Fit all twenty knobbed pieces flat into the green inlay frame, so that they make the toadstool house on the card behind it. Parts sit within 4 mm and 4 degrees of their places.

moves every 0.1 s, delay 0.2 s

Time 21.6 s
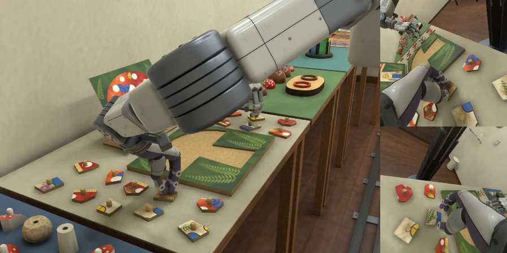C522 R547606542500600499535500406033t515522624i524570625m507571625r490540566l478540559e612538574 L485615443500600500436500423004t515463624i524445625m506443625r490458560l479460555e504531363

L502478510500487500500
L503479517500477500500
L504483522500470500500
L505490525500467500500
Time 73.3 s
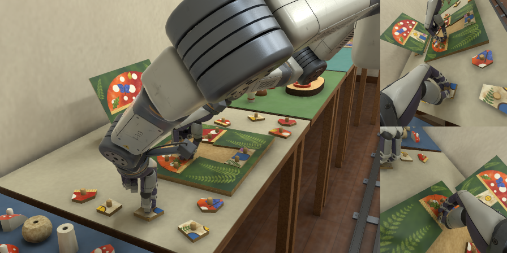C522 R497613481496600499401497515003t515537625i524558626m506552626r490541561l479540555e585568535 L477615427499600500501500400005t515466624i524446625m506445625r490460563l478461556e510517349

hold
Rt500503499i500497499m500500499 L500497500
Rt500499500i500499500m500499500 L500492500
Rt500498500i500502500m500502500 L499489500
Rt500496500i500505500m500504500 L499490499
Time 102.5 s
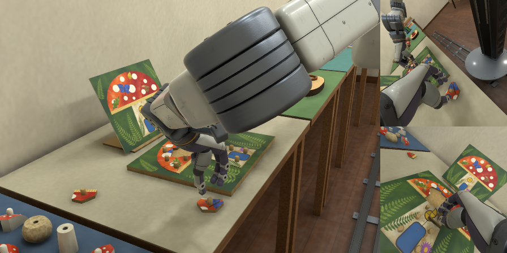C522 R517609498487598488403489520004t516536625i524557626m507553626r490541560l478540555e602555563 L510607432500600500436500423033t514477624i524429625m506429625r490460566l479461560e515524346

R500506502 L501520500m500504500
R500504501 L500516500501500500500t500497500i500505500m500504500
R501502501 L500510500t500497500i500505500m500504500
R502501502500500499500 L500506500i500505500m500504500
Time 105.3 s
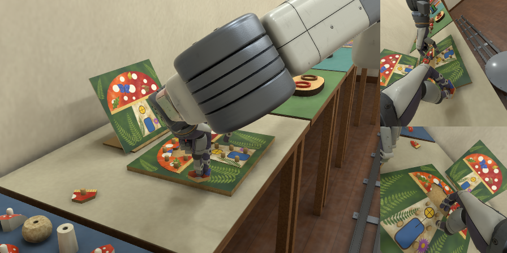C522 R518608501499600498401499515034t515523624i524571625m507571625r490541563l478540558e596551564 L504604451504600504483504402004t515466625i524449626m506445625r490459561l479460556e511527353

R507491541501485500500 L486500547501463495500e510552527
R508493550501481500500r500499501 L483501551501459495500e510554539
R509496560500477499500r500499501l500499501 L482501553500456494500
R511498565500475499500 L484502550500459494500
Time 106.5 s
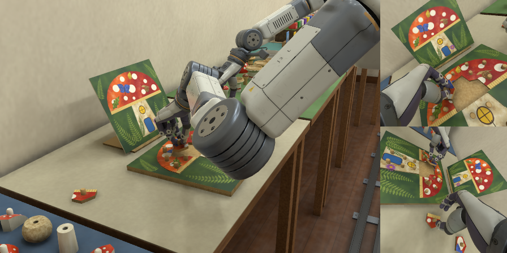C522 R526604551500600500413500451033t515523624i524570625m507571625r490540566l478539560e616518585 L492608492510598514581500442004t515466625i524449626m506445625r490459561l479460556e517561388

R499505499
L500501500
R500502500
hold
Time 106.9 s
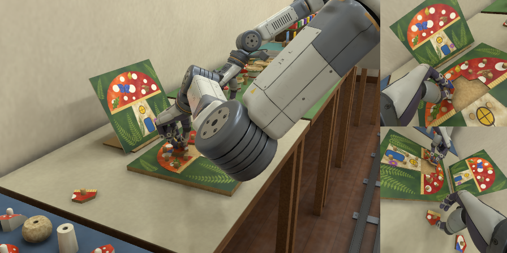C522 R526606552500600500414500450033t515523624i524570625m507571625r490540566l478539560e616520584 L492609492510598514581500442004t515466625i524449626m506445625r490459561l479460556e517562388

hold
R500502500t500501500 L500500500500501500500
R500510500t500505500i500497501m499496501 L500503500500505500500
R500518500 L499505500500508500500
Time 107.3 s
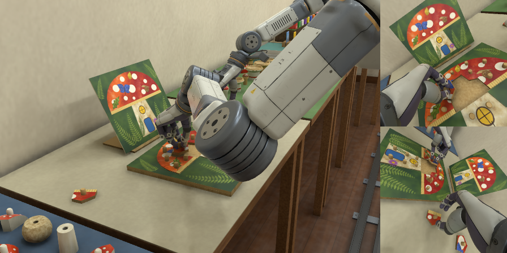C522 R526607552500600500414500450033t515523624i524570625m507571625r490540566l478539560e616520584 L492609492510598514581500442004t515466625i524449626m506445625r490459561l479460556e517562388

R501519500t500505500i500496500m500495500 L499506500501506499500
R500515499t499504500i500494500m500494500 L498504500
R500510500t499504500i500494500m500494500 L498503498500501500500
R500506500t500504500i500494500m500495500 L498501497
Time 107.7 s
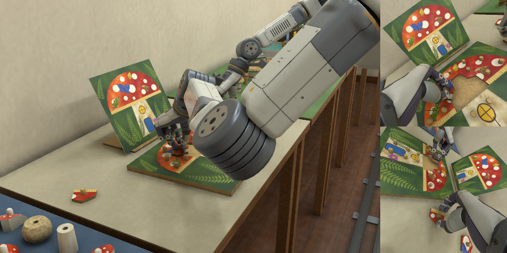C522 R527613552500600500414500450023t516528624i524567626m506566625r490540566l478539560e615522584 L492611492512598514577500436004t515466625i524449626m506445625r490459561l479460556e517561387

Rt500504500i500494500m500494500 L499501498497500503500
Rt500504500i500494500m500494500 L500502501494500505500
Rt500504500i500494500m500494500 L502503503492500506500
Rt500504500i500493500m500494500 L502503503492500506500
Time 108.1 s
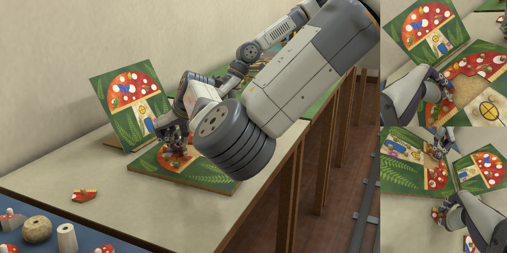C522 R526615552500600500414500450010t515534624i524558626m506558626r490540566l478539560e614524583 L491612492508599510576500435004t515466625i524449626m506445625r490459561l479460556e516561388

Ri500494500m500494500 L502503502493500505500
Rt500504499i499497499m500498499r500500499l500500499 L500502501495500504500
Rt500505498i499498498m500499498r500500498l501500498 L500501501498499502500
R501501500r500500497l501500497
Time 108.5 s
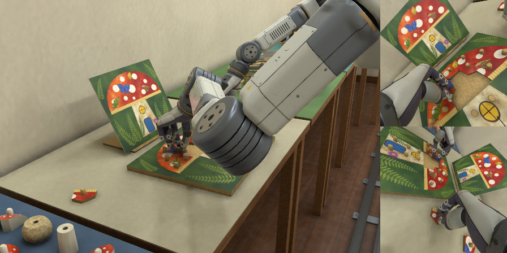C522 R526615552500600500414500450004t515535625i525554627m506554627r490540566l478539560e614524583 L491613492501600500576499435004t515466625i524449626m506445625r490459561l479460556e516561392

Rt501505498i499499498r500500497 L500501500500499500500
Rl500501498
hold
Rr500501498l500501499
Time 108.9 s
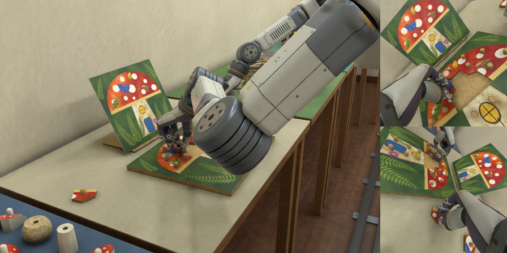C522 R527615552500600500414500450004t515536624i524555626m506555625r490540563l479539557e614524583 L491613492501600500577500436003t515466625i524449626m506445625r490459561l479460556e516562393

hold
R499497500 Lt500497499i500501500m500501500
R500492500 Lt500501500i500499500m500501500
R498485497500496500500 Lt500502500i500497500m500498500
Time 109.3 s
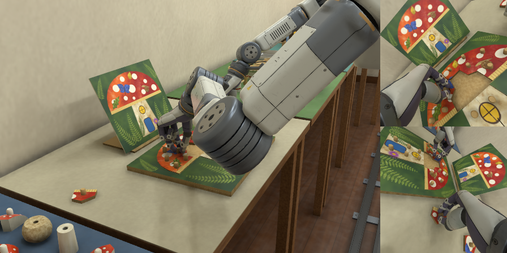C522 R527615552500600500414500450004t515536624i524555626m506555625r490541561l479540555e614524583 L491613492501600500577499436003t515466625i524449626m506445625r490459561l479460556e517562393

R497480491501491500500e496491502 Lt500504500i501494501m500496500
R492478481501483501500e489493500 L500497500t500510500i501485500m500489500r500500501l500500501
R489481471502474501500 L500492500t500513500i500476499m500485500r500500502l500500502
R485486462502466501500 L496486497t500508500i500482498m500489500l500501503
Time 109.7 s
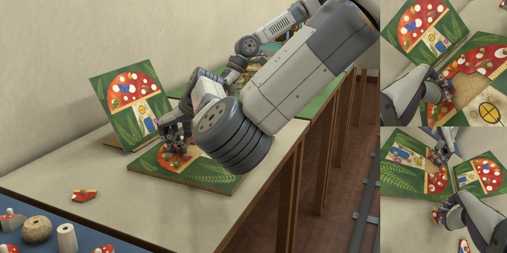C522 R526609549499600501418500443004t515536624i524555626m506555625r490541561l479540555e614522584 L491613492501600500577499436009t515469625i524448626m506442626r490459561l479460556e517562393

R483491456503460502500 L490483491500502500500t500502500i500491499r500500502e490488490
R482496452504457502500 L479482482500504500500i500499500r500500502l501501502
R481498451504456501500e446508477 L469485473500506500500r500500502
R481500451505456501500e442506471 L460489464500507500500r500500502
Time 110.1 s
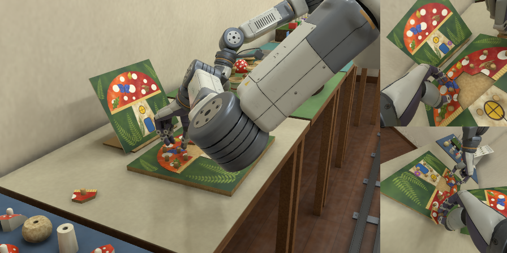C522 R519603532495600504462502408004t515536624i524555626m506555625r490541561l479540555e598525579 L487607489501600500575499434034t515478625i524428625m506429626r490459564l478461559e513558389

R481500451506455501500e440504464 L453492458500509500500
R482500451506456500500e442503458 L450496455500510500500
R481499451506456500500e441501450 L449498454501510500500
R483501455507459500500e448499448 L448499454501509500500
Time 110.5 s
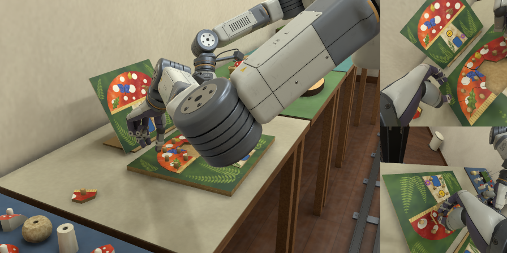C522 R511603512491599507523509403004t515536624i524555626m506555625r491541561l479540555e574527565 L470603473500600499567499426033t515477625i524429625m506429626r490460566l479461559e509548376

R485502460507464500500e456499448 L448500454500509500500
R488504470505472499500e469500456 L453501457500509500500
R492507478503480499500 L458500462500509500500
R496510488502489500500 L468502472500507500500
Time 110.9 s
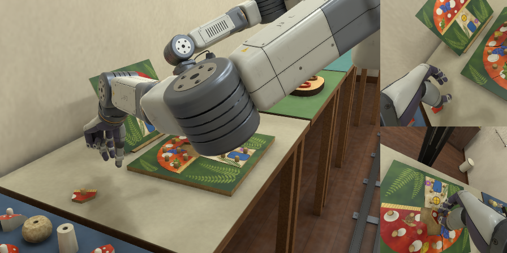C522 R505604497487599510565516425004t515536624i524555626m506555625r490541561l479540555e560526549 L451603457501600500558499419033t515477625i524429625m506429626r490459566l479461559e508541369

R498510494501495500500 L477503481500505501500
R499509499501498500500 L488504489
R500507500 L494504494
R500505500t500503499l500500499 L498505498
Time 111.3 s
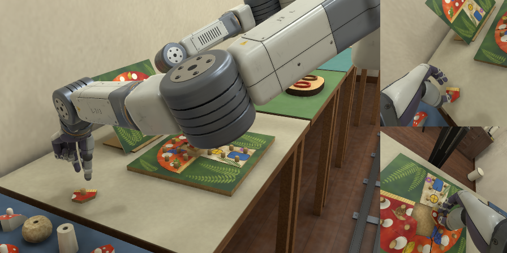C522 R503608492487599510575517436004t515536624i524555626m506555625r490541561l479540555e553528538 L439604445500600500551500414033t515477625i524429625m506429626r490459566l479461559e506538368

R500503500 L500505500
L500504500
L500503500
hold
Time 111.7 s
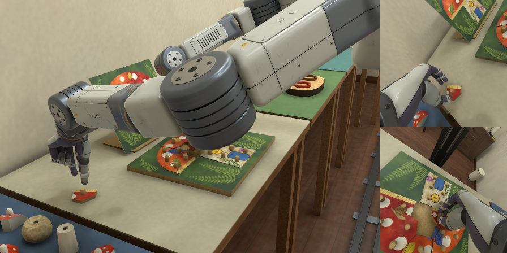C522 R503609492487599511575517437004t515536624i524555626m506555625r491541561l479540555e553529537 L438606445500600500551500414033t515477625i524429625m506429626r490460566l479461559e506539369

hold
hold
R500503501498497501500 L501510500t500493499i500504500m500506499
R500506501497495501500 L501519500500501500500
R500506501498496500500 L501521500t500494500i500504500m500505500
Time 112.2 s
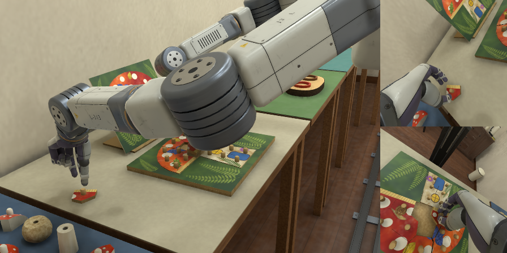C522 R503609492486599511575517437004t515536624i524555626m506555625r491541561l479540555e553529538 L438607445500600500551500414033t515477625i524429625m506429626r490460566l479461559e507540369

R499504500 L499515500500500500500t500496500i500504500m500504500
R501502499 L500510500t500497500i500504500m500504500
R502502499 L500506500t500496500i500504500m500505500
R501502500498500497500 Lt500496500i500505500m500504500
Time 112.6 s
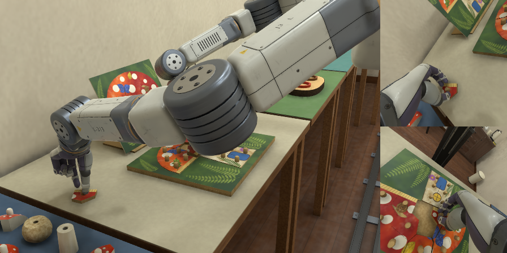C522 R503611492486599507578516440004t515536624i524555626m506555625r491541561l479540555e554531537 L438614445500600500550500413020t515470624i524434625m506436625r490459566l479461559e507543372

R499502501495500494500 Lt500496500i500505500m500504500
R498502502493500492500 Lt500496500i500505500m500505500
R497503502493500492500 Lt500496500i500505500m500505500
R497503500495500494500 Lt500501500i500505500m501500500
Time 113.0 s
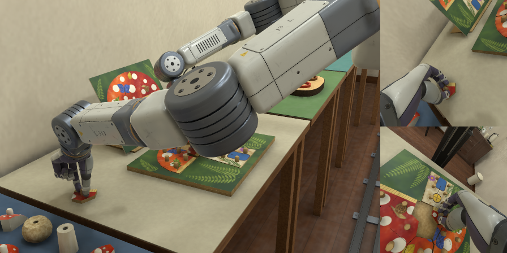C522 R503612492491600503579509439004t515536624i524555626m506555625r491541561l479540555e553533534 L438615445500600500550500414010t515465624i524440625m506441625r490460566l479461559e507543372

R498502498497500496500 Li500505500m500499500
R498500498499500498500 Li500505500
R499500497500501499500 Lt500496499i500501499m500503499
Re501504497 Lt500494499i499500499r500500498l500500498
